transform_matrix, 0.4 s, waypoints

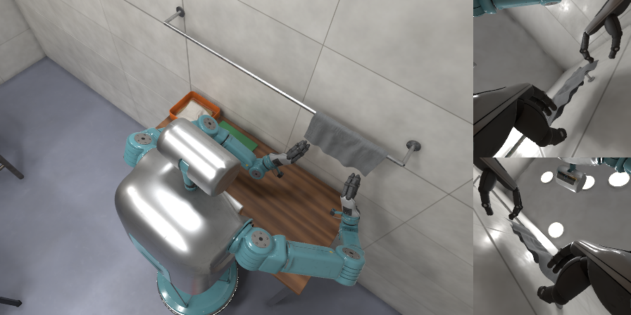R 527 -349 324, 85 26 45, -52 33 79, 40, tips 15 19 124, 21 74 125, 4 74 125. L 514 -122 331, 88 -20 43, 47 46 -75, 39, tips 15 -20 124, 21 -74 126, 4 -74 125. Base. Camera -197 -316 1372, 41 29 -87, 65 -76 6
right matrix: -0.060 -0.517 0.854 0.527 0.905 0.332 0.265 -0.349 -0.420 0.789 0.448 0.324; gripper: 0.040; thumb: 0.015 0.019 0.124; index: 0.021 0.074 0.125; middle: 0.004 0.074 0.125
left matrix: 0.052 0.473 0.879 0.514 -0.863 0.464 -0.199 -0.122 -0.502 -0.749 0.433 0.331; gripper: 0.039; thumb: 0.015 -0.020 0.124; index: 0.021 -0.074 0.126; middle: 0.004 -0.074 0.125
base: 0.000 0.000 0.000

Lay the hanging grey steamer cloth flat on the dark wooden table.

right matrix: -0.060 -0.518 0.853 0.534 0.905 0.332 0.265 -0.348 -0.421 0.788 0.449 0.383
left matrix: 0.052 0.473 0.879 0.519 -0.863 0.464 -0.199 -0.128 -0.502 -0.749 0.433 0.392
